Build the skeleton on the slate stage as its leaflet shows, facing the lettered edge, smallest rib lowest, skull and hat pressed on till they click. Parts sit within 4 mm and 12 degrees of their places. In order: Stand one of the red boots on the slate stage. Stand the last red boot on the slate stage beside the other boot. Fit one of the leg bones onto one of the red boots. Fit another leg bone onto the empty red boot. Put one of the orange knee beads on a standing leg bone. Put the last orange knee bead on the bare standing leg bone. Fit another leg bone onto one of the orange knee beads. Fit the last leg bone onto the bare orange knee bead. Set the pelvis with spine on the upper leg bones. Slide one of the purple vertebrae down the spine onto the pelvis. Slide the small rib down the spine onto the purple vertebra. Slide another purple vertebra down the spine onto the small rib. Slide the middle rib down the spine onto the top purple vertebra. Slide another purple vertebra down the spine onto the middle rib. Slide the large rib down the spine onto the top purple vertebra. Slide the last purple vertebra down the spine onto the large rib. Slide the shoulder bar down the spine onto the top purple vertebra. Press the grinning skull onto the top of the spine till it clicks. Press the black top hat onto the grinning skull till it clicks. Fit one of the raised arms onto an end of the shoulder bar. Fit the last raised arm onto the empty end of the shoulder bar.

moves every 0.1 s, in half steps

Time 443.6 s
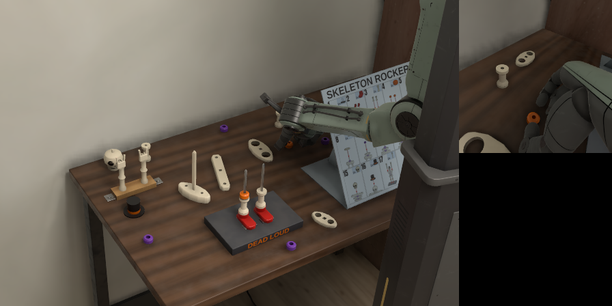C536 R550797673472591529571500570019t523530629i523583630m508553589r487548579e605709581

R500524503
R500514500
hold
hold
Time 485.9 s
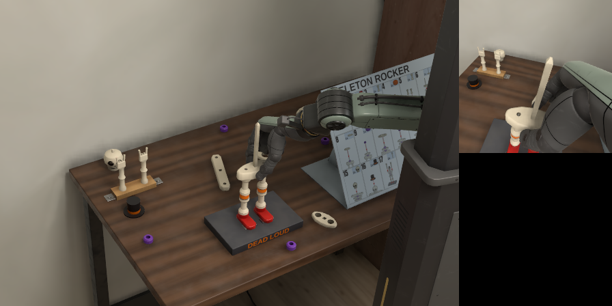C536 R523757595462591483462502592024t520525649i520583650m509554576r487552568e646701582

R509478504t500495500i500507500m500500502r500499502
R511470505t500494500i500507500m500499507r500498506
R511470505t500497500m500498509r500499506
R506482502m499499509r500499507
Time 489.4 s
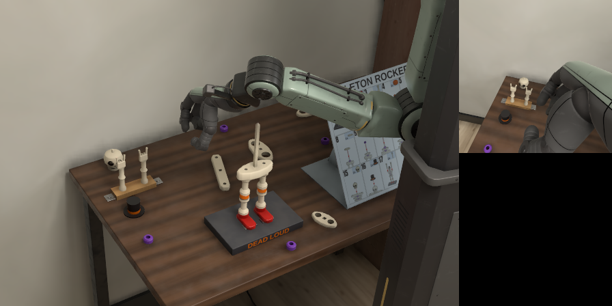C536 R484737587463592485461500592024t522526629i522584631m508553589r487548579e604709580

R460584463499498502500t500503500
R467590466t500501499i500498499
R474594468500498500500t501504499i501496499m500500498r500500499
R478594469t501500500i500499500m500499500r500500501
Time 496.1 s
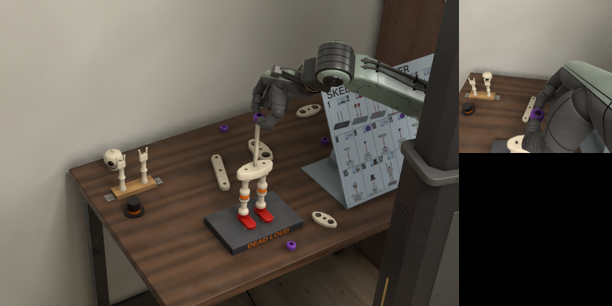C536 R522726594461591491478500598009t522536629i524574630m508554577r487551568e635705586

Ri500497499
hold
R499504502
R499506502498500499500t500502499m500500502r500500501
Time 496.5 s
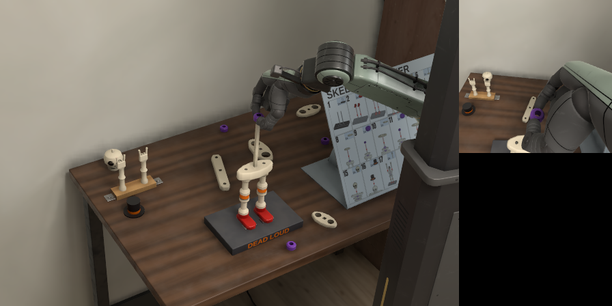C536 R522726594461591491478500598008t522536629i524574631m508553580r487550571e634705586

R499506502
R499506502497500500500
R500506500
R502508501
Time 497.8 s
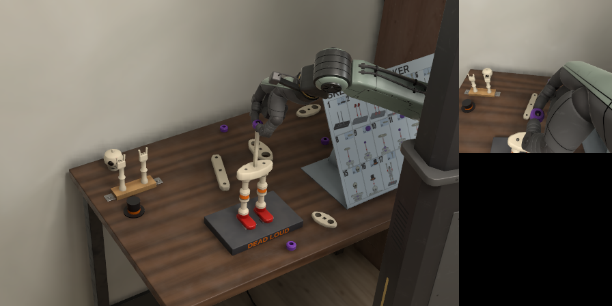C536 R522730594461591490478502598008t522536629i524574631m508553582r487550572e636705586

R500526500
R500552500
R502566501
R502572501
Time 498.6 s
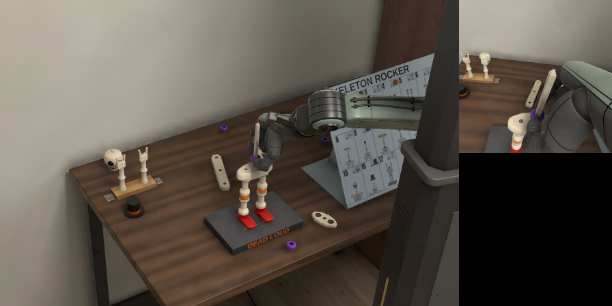C536 R522755594461591490478502598008t522536629i524574631m508553580r487550571e640703586

R502518501m500501497
Rt500503499i500497499
R500500500t500502499i500498499m500500501r500500501
Rm500499503r500499502
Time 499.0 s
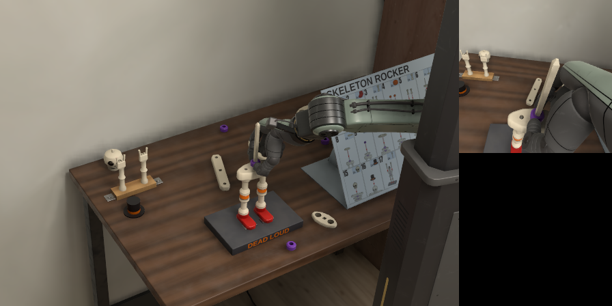C536 R522757594461591490478502598008t522536628i524574631m508554578r487551570e640703586

Rt500501499m500499502
R500502500t500501500i500499500m500500499r500500499
Rt500499500i500499500m500501498
Ri500501500m500501498
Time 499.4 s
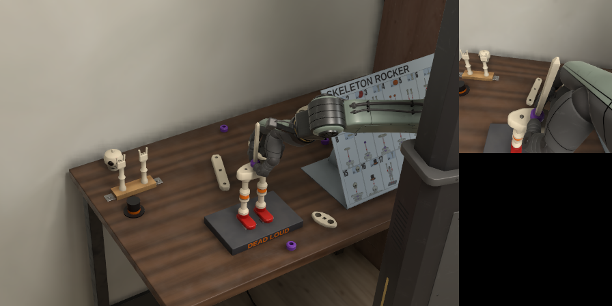C536 R522757594461591490478502598009t522536629i524574631m508553579r487550570e640703586

Rt500499500
Rt500499500i500501500
R503498500t500496501i500503500
R515488503t500492501i499509500m500499503r500499503
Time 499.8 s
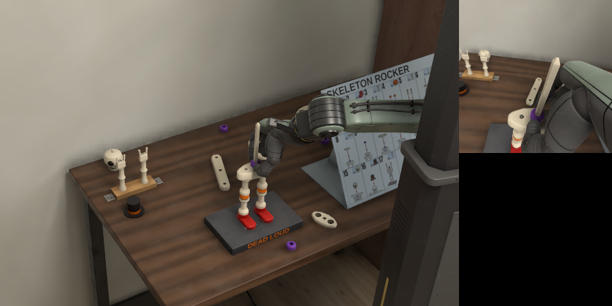C536 R522757594461591490478502598012t522534629i524576631m508554578r487550570e640703586

R525474506500502500500t500491500i499511499m500499506r500499506
R531470505501508498500t500491499i499510499m500499509r500499507
R533474502501516496500t500496499m500500507r500499506
R538486498500526493500m500500505r500499504
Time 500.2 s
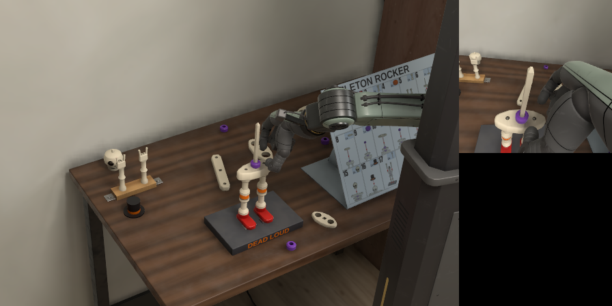C536 R529751596461592492485502599028t522523628i522588630m508553587r487549577e644702589

R544500495500534493500m500500503
R549518491499536492500
R551536490499536492500r500500501
R553550492499536492500
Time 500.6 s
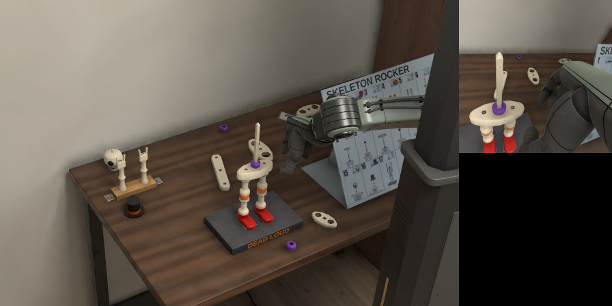C536 R540755594465594502511502599028t522523628i522589630m508553589r487548579e640702594

R555558493498536489500
R555566493497538488500
R556572491497538490500
R556572491497536490500
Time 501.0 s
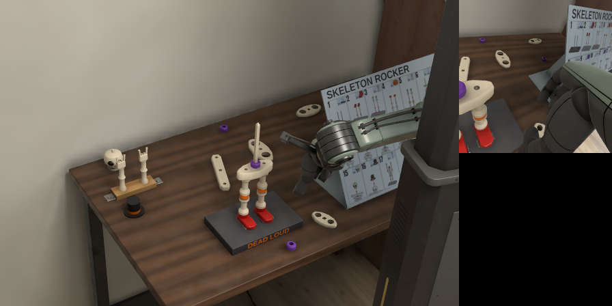C536 R552769593473596510539502592028t522523628i522589630m508553589r487548580e636703596

R554568494497536488500
R547564492495536489500
R542558493494536491500
R535550496494534491500
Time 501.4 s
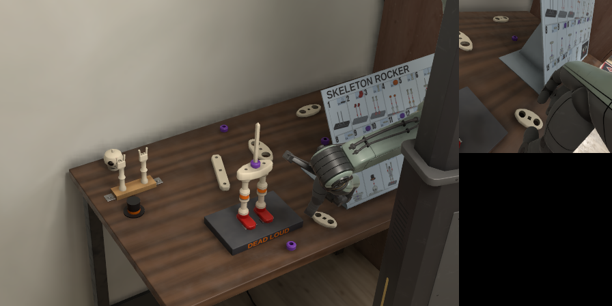C536 R564783592482597513563501578028t522523628i522589630m508553589r487548580e633705593

R528540496494530491500
R518530499496522495500
R509522504498514496500
R503512502
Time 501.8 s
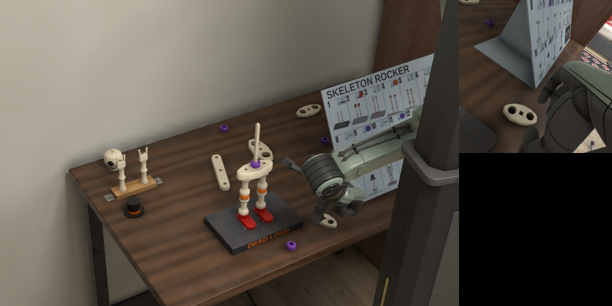C536 R568790592488598514575500566028t522523628i522589630m508553589r487548580e630706590

R500504500498502499500
hold
hold
R498508513
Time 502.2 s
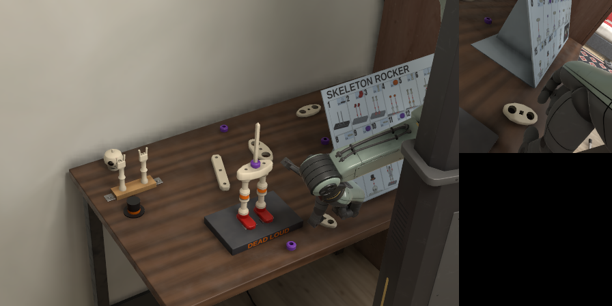C536 R568791592489599513576500565028t522523628i522589630m508553589r487548580e630706589

R495518524
R495526524
R497532518
R497530510
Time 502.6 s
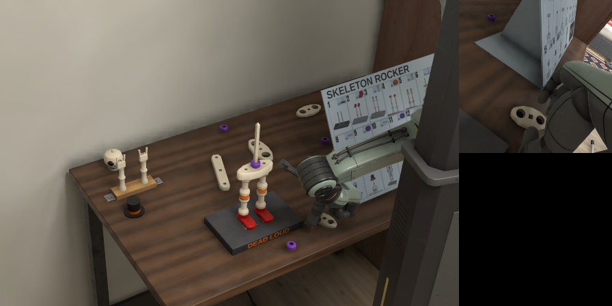C536 R568797597489599513576500565028t522523628i522589630m508553589r487548580e629707587

R498522506
R499512502
hold
hold
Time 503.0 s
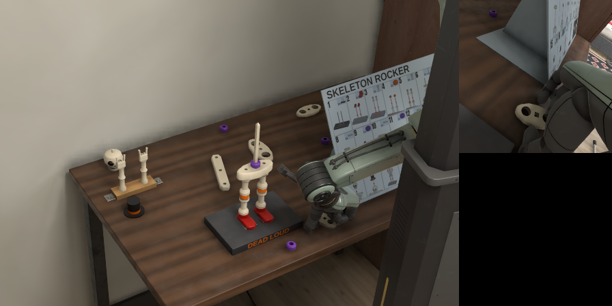C536 R567800597489599513576500565028t522523628i522589630m508553589r487548580e628707586

hold
R500502500t500503500i500497500
R500504500t500505500i500495500
hold
Rt500504500i500496500
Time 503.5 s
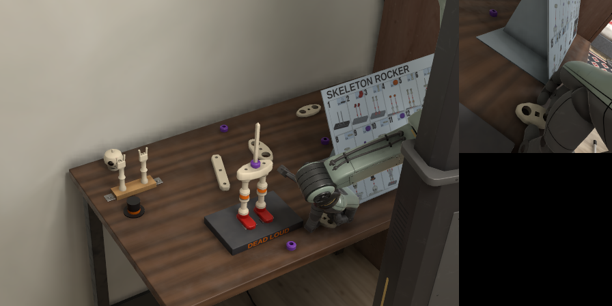C536 R567800597489599513576500565022t522527628i522585630m508553589r487548580e627707586

R500502500i500496500
Rt500502500i501496500
Rt500499500i500499500
Rt500501499i500498499m500500497r500500497
Rm500500496r500500496
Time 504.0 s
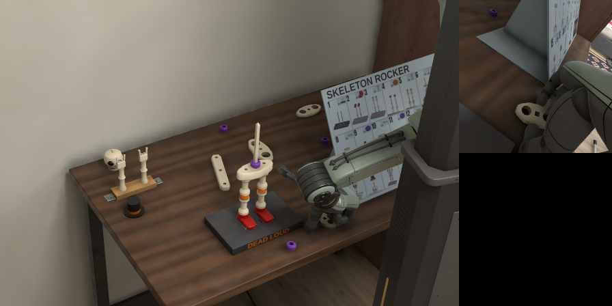C536 R567801597489599513576500565020t522528628i523582630m508553589r487548579e627707586

Rt500503500i500497500
Rm500500496r500500496
hold
R500498500m500500496r500500497
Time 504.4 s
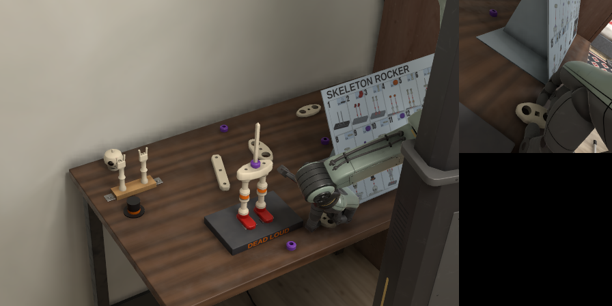C536 R567800597489599513576500565019t522529628i523582630m508553584r487548574e627707586

R500482500m500500496r500501497
R499462502500496500500
R494438505500484500500
R487422508500474500500t500502499i501496498r500501499
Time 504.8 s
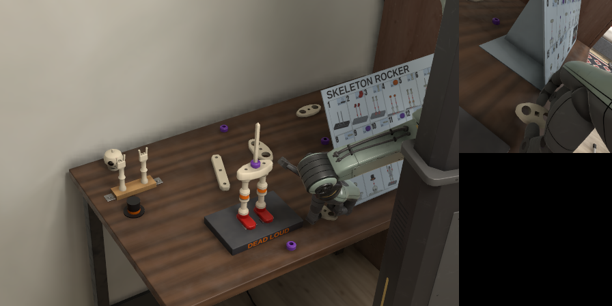C536 R567792598488599512572500569019t522529629i523582631m508553580r487549571e631706587

R481412513502468501500
R475408517502466501500
R471406519502466501500
R469406519502466501500
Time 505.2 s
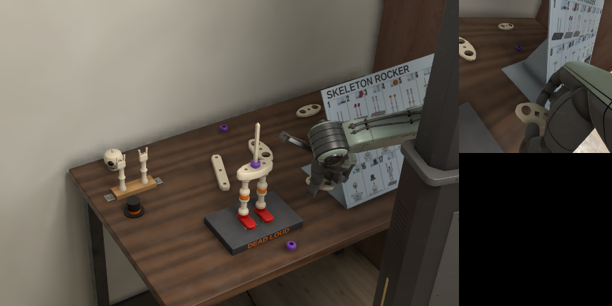C536 R561772601485599509553500585019t522529629i523582630m508553580r487550570e639703589

R467408518503466502500
R465408517502466504500
R463408517500466503500
R460408518502466501500
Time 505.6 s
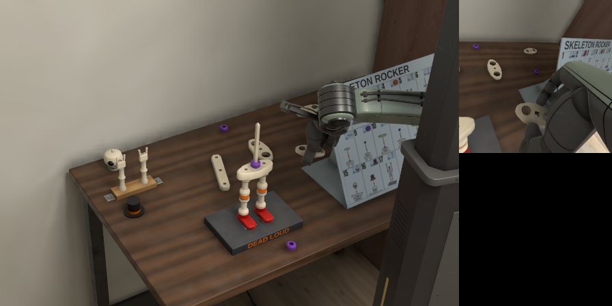C536 R554751604482598504529501596019t522529629i523582630m508553580r487550570e643702588

R455410514503466502500
R452414512502464504500
R446418506502464501500
R442424498502466501500
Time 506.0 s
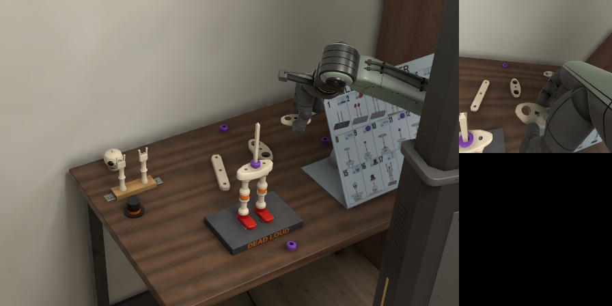C536 R545735607481598500506501600019t522529629i523582630m508553580r487550570e639704583

R441440486500468500500
R442458478501470498500
R443476466501470498500
R446490458501470498500
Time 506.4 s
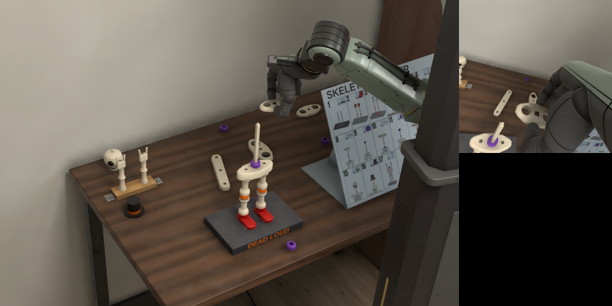C536 R530722601483598496478501598019t522529629i523582630m508553580r487550570e627707582

R457502461500472500500
R469510468500478500500
R482516480500488500500
R493520493499494502500
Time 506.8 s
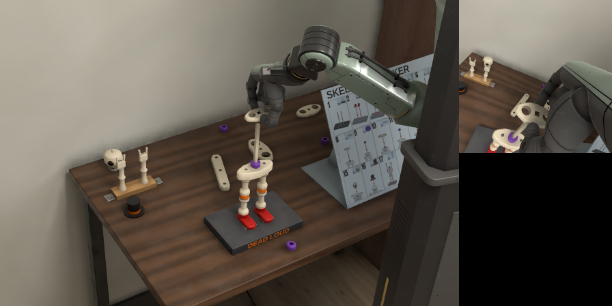C536 R523724594485599494463500593019t522529629i523582630m508553580r487550570e622708583

R498514499499498502500
hold
hold
R502502501497500500500
